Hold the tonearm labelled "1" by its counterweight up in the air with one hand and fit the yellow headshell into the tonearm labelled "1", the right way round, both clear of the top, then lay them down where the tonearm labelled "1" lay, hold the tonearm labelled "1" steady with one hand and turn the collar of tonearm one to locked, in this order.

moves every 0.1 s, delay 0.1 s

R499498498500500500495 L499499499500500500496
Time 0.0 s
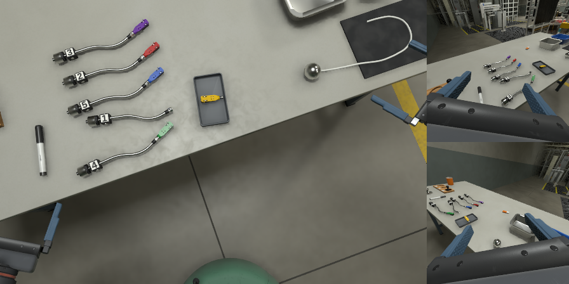C581 R586671311424526560551466579110e704689184 L408681250513534593593529476110e369779166

R495501499499504500500 L499501500498501500500
R488505501498509499489 L500503502495502501492
R482508503497513498500 L501505504493503502500e489488502
R480510503497515499500 L501506506492504502500e483483497
R479510503497517499500 L501506506492504502500e479480494
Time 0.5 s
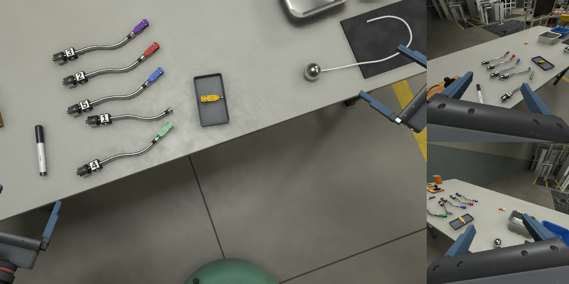C581 R579675312436530571563468571099e702695191 L409684253516543589591529469102e364774166

R478510503496519499495 L501506505491505502496e477477493
R474513504495522499500 L502508506489506502500e473471493
R471515504495525499494 L502509508487506502496e472466494
R469517503494526500500 L501509509486506503500e474464497
R468516503494527501495 L502509509486507503496e476463497
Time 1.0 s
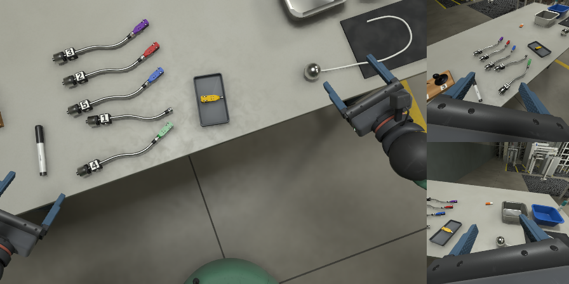C581 R565683315471538588587473541088e684714219 L410689258522563575586524454094e350757163

R469516502494527501500 L502510508487507503500e480466499
R467517501494528502495 L502510508486507503493e483466503
R467518500494528502500e432510558 L503511511487508503500e487469506
R469517500495526502494e444489548 L503511512489509503493e491474507
R478511499496519502500e461484533 L502507509493507503500e496483507
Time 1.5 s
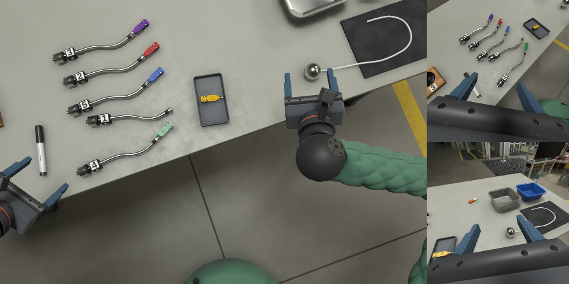C581 R549692317510547588598479500072e657723245 L411695263526579555578517439076e342741163

R488505498498511501500e477489518 L502503505496505502500e500492507
R492504498498508501500e483493512 L503502503498504501500e501495506
R493504499498507501500e486493511 L503502504498503501500
R492504499499507501500e487489510 L502503505498503501500e501496506
R490504500499507501500e491475511 L502503505497503501500e500494506
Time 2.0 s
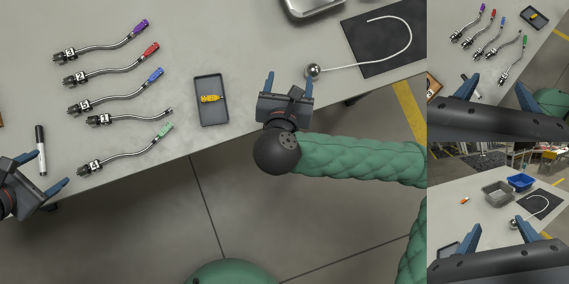C581 R541696316527550582596482479072e642714257 L412699267528584546571514431076e340734166

R491504499498506501495e496457510 L501502504497503502493e501494507
R491503499498507502500e497446508 L502503505498503502500e503496509
R491504499499509503500e491442509 L502503505498503501500
R490505499499510503500e486444509 L502504506497504501500e504498510
R489505499498510502500e482451508 L502505507496505502500e502493509
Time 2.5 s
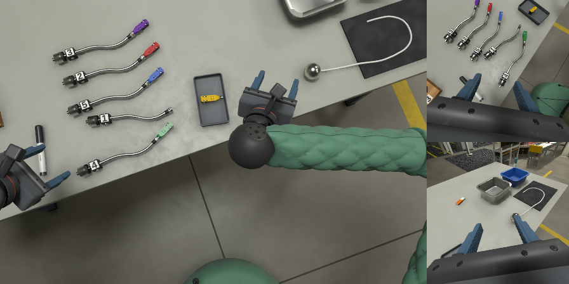C581 R536699317537552577593484466067e640692261 L412701270529587541567512427069e340732168

R489505498498509502500e478456508 L503505507497504502500e500490507
R488507498498510503494e474459507 L502505507497504501491e501493507
R482509498498515504500e460452510 L503507512497507500500e506499513
R475512499498520505495e446447511 L505511519498511500491
R470514499498523506500e437455511 L506516523498513499500
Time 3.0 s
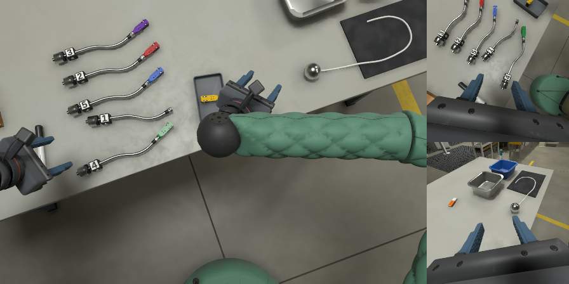C581 R528704316552556565583487445056e627664265 L413706276531590531558509419052e340728172

R468516498499526506494e433466510 L506517525499514498491
R466516497500527507500e430475509 L507517527500515497500
R465517496501527507495e434487508 L508517526499514496492
R464517496501527507500e436496507 L509516526499514495500
R465518497501527506500e438498504 L508516525499514494500
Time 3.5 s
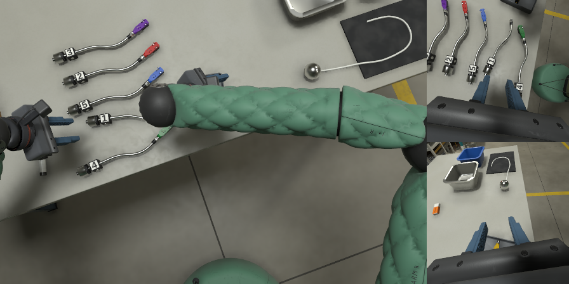C581 R509714316570563534547495412045e593645269 L417716291543588519534503406034e348733182

R468515497502524506500e444495500 L506514522499513495500
R475510498502517505500e455495498 L504510516500510496500
R487504498502510503500e471500499 L504504508500506497500
R496500498501504501500 L503499502
hold
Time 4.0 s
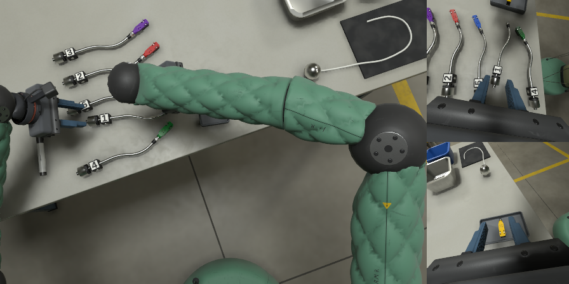C581 R495721315573568512516500401045e570640268 L418723300553584508516500401034e355737191

hold
hold
hold
hold
R502497498 L502497499
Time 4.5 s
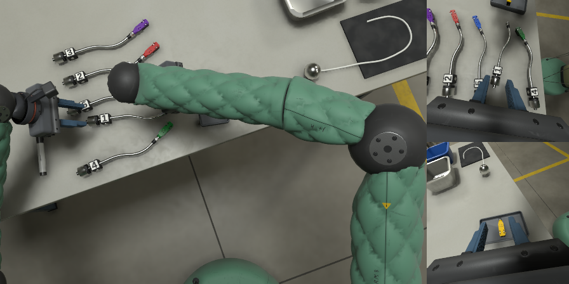C581 R495721315572568512516500401045e569641269 L419722300553585509516500401034e355737191

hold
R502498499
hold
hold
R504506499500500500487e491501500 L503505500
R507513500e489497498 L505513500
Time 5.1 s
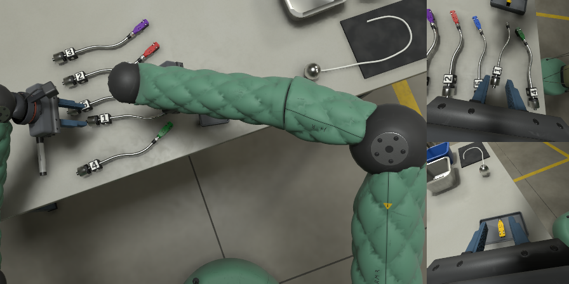C581 R496720315572568512516500401045e569640269 L419722300553585509516500401034e355736191

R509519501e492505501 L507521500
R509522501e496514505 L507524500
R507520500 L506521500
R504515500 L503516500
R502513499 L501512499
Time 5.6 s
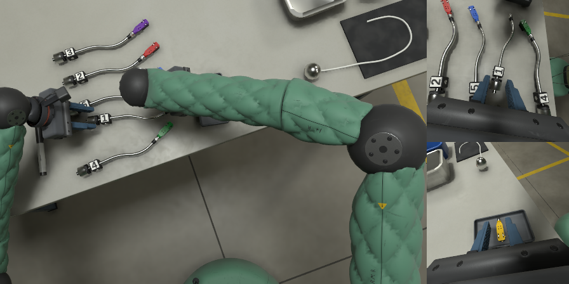C581 R499731316573568512516500401032e569641269 L421733300553584508516500401034e356742189

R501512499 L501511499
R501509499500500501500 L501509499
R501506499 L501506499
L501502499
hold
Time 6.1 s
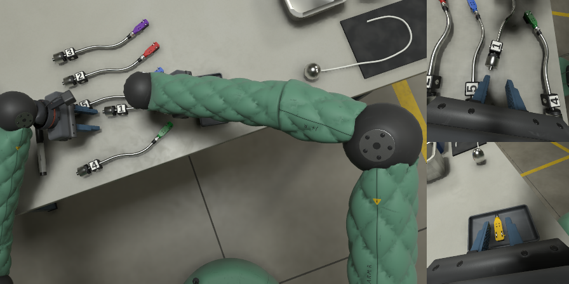C581 R500737316572568512516500401032e568644270 L421740300553584509516500401034e356744187

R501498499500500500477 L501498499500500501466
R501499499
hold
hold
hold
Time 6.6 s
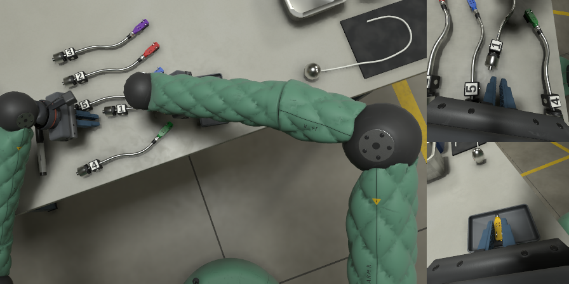C581 R500737315572568512516500401016e568644270 L421740300552585508516500401000e356744187

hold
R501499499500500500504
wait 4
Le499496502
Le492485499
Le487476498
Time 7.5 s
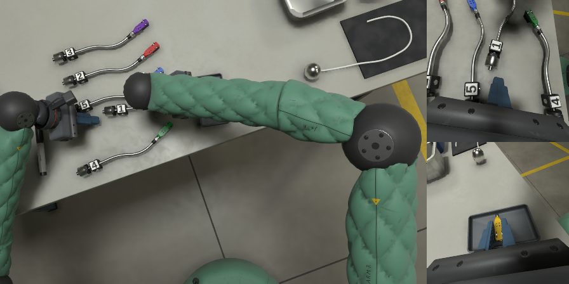C581 R499737315572568511516500401016e568644270 L422740300552585508516500401000e355743186

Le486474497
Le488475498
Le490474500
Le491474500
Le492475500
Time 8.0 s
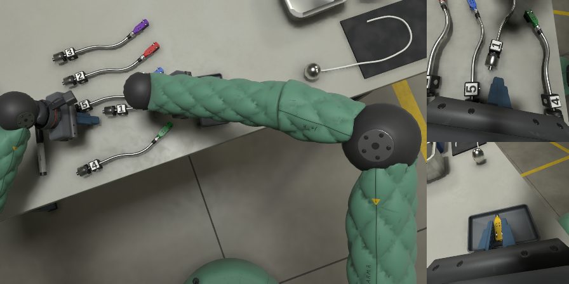C581 R499737315572568511516500401016e568644270 L422740300552585508516500401000e347728184

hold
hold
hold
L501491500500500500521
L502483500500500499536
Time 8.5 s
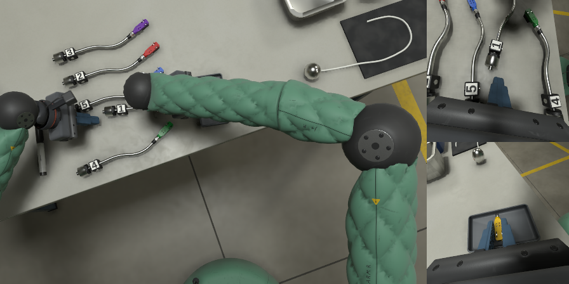C581 R499737315572568511516500401016e568644270 L421740300552585508516500401000e344721183

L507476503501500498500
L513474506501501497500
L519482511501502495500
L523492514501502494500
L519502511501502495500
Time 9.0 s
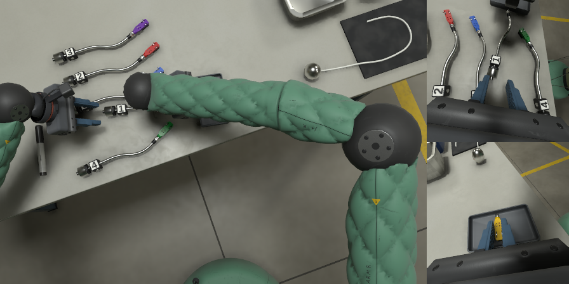C581 R499737315572568511516500401016e568644270 L426730303557582509515500401036e347719188

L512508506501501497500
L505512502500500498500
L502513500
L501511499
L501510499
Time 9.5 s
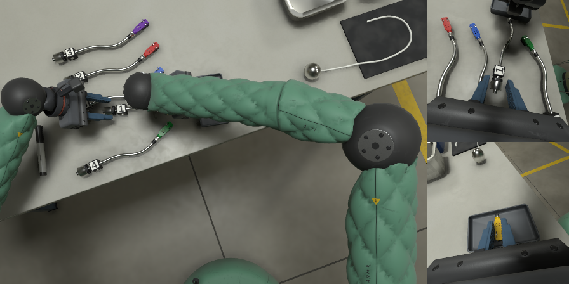C581 R499737315572568511516500401016e568644270 L431735307561578508513500401036e350724190

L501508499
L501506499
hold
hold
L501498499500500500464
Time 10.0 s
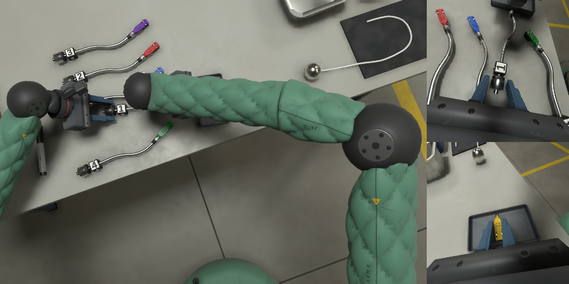C581 R499737315572568511516500401016e568644270 L432740307561579508513500401036e350726190

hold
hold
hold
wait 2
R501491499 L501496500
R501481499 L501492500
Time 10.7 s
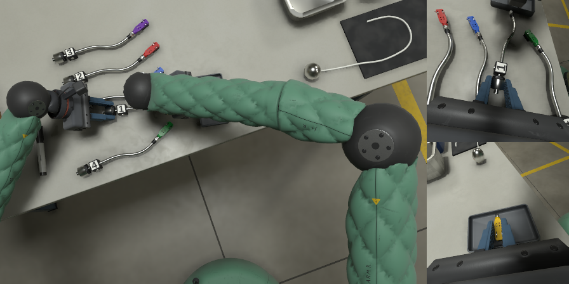C581 R499737315572568511516500401016e568644270 L432740307562578508513500401027e350726189

R501472499500498501500 L501487499
R501468500500495501500 L501484498
R501476501499488502500 L501483498
R501486503498481504500 L501484499
R501493504498476505500 L501484500e503494507
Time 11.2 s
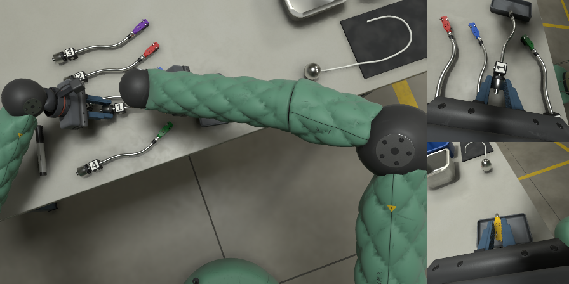C581 R499725316570569518525499403016e572637267 L431734307561579508513500401027e350724190

R500496504498474505500 L502485500e502494505
R500496503498473505500 L501485499
R499496502497473505500e524499498 L501485499
R499495502496473504500e525500498 L500487501500501500500
R498495502496473504500e527503498 L499490502500502500500
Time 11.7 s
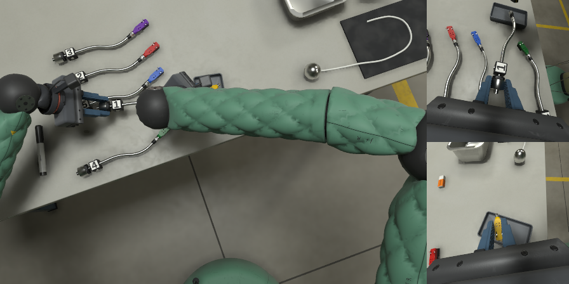C581 R499723318548576543568499426016e586632265 L432727307561579508513500401027e349720192

R498496502497473503500e528506499 L499492503500503499500
R499496501497473502500e528508499 L499493504500503499500
R499495501497472502500e528508498 L499493504500503500500
R499495500497473502500e528510498 L499493504500503501500
R499495500498474501500e526512499 L498493504501503500500
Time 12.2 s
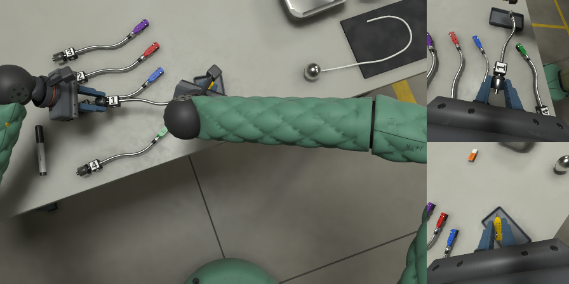C581 R497721319518581556595499470016e603632262 L431723309562578505508499400027e351718195

R499495500499473501500e526512498 L498493504501503500500
R499495500500472501500e526512497 L498494504500503500500
R499494499501472501500e526513497 L499493504500503500500
R499495499501473501500e524515498 L499494503500503500500
R499495499502473501500e523517498 L498493504500503500500
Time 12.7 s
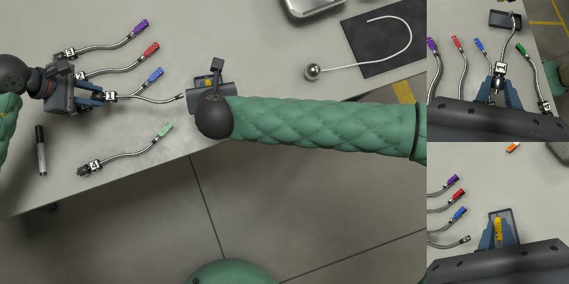C581 R496719320488582556598500521016e620635258 L429721312562578501502500400027e353716198

R499495499503473502500e523517497 L498493504500503500500
R499494498503473503500e522517497 L499493504500503500500
R498494498503473504500e521519498 L499493504500503500500
R498494498504473504500e519521499 L499494504500503500500
R499494497504474505500e519524499 L498494504500503500500
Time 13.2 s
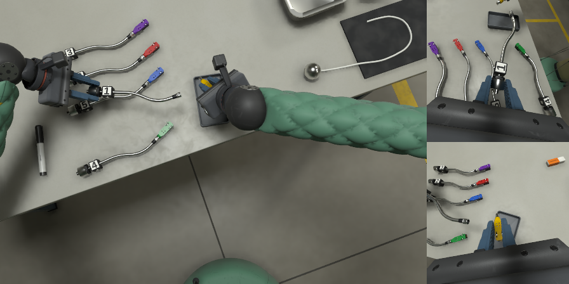C581 R495717319458578546574500567016e634642255 L428718314562578497496500400027e356714201

R499494497504474506500e516528501 L498493504500503500500
R499494496503473507500e516536503 L498493503500503500500
R499494496503474508500e514543505 L498493503500503500500
R499494496503474509500e511551507 L498493504501503500500
R499494495502474509500e506556509 L498493504500503500500
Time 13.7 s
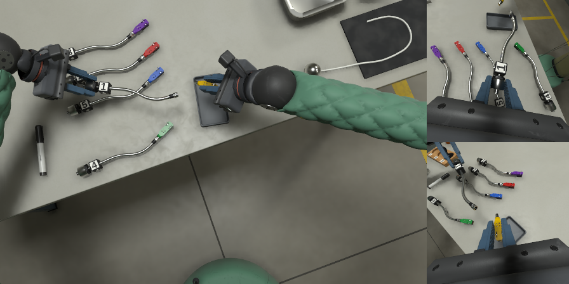C581 R494714318432570524533500594016e646657253 L426716317562578494490500400027e358712205

R500494494501474510500e501558510 L497494504500503500500
R499493494500474511500e494553511 L497494504500503500500
R497493494500477510500e488545512 L498494502
R493495493500482507500e483535513 L499495501500501500500
R487496492500490504500e480519513
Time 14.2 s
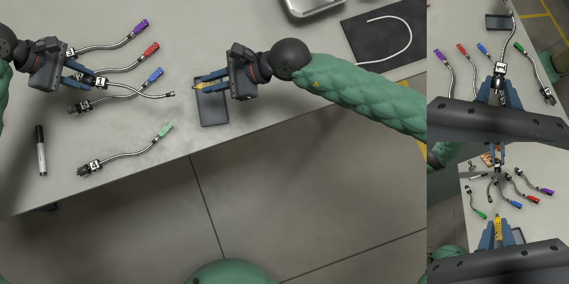C581 R493712316418556489487500599016e648682257 L425713319561579490485499401027e361710208

R482498493500496502500e480508512
R483498494
R488499496
R494498497
L501498499
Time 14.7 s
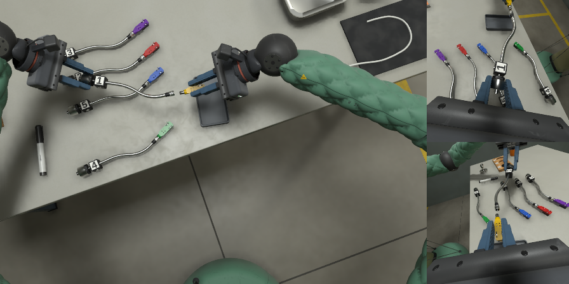C581 R485711313417552482478499598016e642685260 L425713320561579490485500401027e361709208

R500499499
R500499499
hold
hold
R500498499 L500498499
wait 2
R499498499500499500500
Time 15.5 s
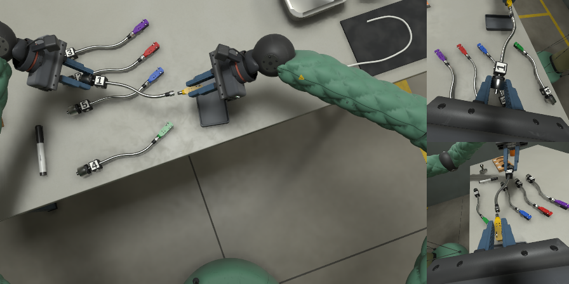C581 R485711313417552482478499598016e641685261 L425713320561579490485499401027e361709208

R497497500
R496497500500499500500
R497498500500499500500
hold
hold
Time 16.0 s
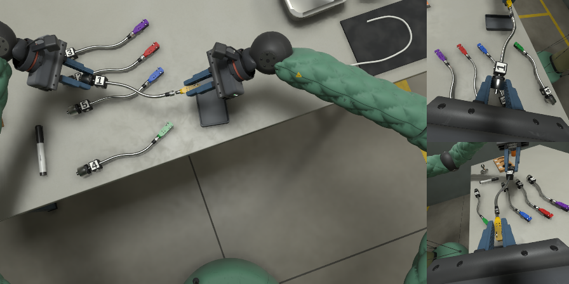C581 R484710314417552480476499597016e640685262 L425713320561579490485499401027e361709208

R500498499
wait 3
R500499499501500501500
hold
R500499499
hold
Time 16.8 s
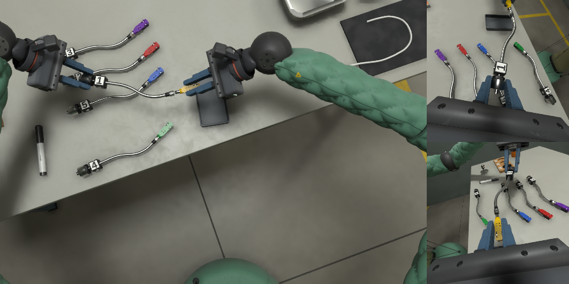C581 R483711314417552480476499597016e640686262 L425713320561579490485499401027e361709208

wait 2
R499498498
R497499498
R496499498
R496498498
R496498498
R495498498
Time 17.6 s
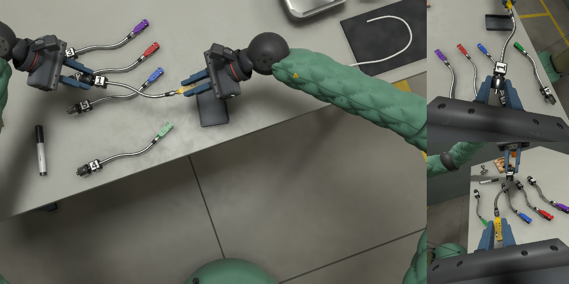C581 R482711313417552480476499597016e639686262 L425713320561579490485499401027e361709208

R495499498
R497499498
R498498498 L501498499500501499500
hold
hold
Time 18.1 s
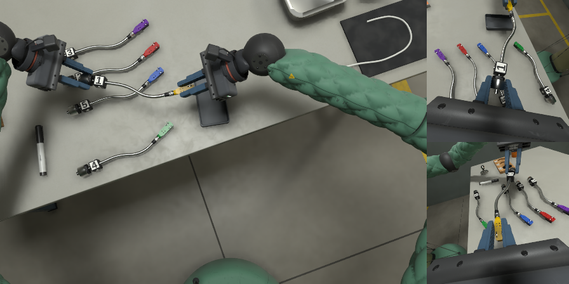C581 R480711313417552481476499597016e637686263 L424713320561579490485499401027e361709209

hold
R499499499500499500519
hold
hold
hold
R503495499
